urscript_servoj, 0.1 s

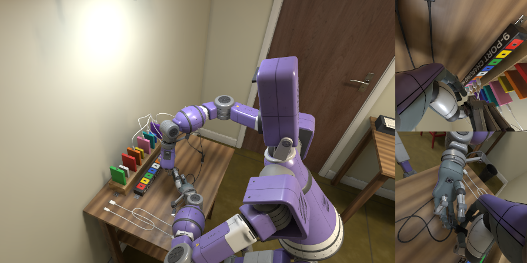R joints 113 22 -92 81 99 -73 -51, 518 -24 119, 10 -31 -95, -28 90 -32, 5, tips 17 33 106, 19 60 108, 7 46 63, -11 43 56. L joints 82 45 -99 118 -35 -32 -74, 494 -14 120, 73 -60 33, -12 36 92, 20, tips 15 -29 125, 24 -64 125, 6 -64 125, -10 -40 66. Torso joints 399. Base. Camera 175 666 1049, 24 -71 -66, -92 -38 8
servoj([1.9659, 0.3878, -1.6137, 1.4074, 1.7318, -1.2673, -0.8927]) # right
rq_move(243) # right
set_thumb([0.017, 0.033, 0.106]) # right
set_index([0.019, 0.060, 0.108]) # right
set_middle([0.007, 0.046, 0.063]) # right
set_ring([-0.011, 0.043, 0.056]) # right
servoj([1.4380, 0.7904, -1.7239, 2.0514, -0.6023, -0.5576, -1.2961]) # left
rq_move(202) # left
set_thumb([0.015, -0.029, 0.125]) # left
set_index([0.024, -0.064, 0.125]) # left
set_middle([0.006, -0.064, 0.125]) # left
set_ring([-0.010, -0.040, 0.066]) # left
set_torso([0.399])
set_base([0.000, 0.000, 0.0000])

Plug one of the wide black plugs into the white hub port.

servoj([1.9656, 0.3873, -1.6137, 1.4063, 1.7321, -1.2673, -0.8932]) # right
rq_move(255) # right
set_thumb([0.018, 0.039, 0.102]) # right
set_index([0.020, 0.052, 0.104]) # right
set_middle([0.007, 0.045, 0.063]) # right
servoj([1.4675, 0.7621, -1.7232, 2.0215, -0.5633, -0.5505, -1.3046]) # left
rq_move(219) # left
set_thumb([0.015, -0.034, 0.125]) # left
set_index([0.024, -0.061, 0.125]) # left
set_middle([0.006, -0.061, 0.126]) # left
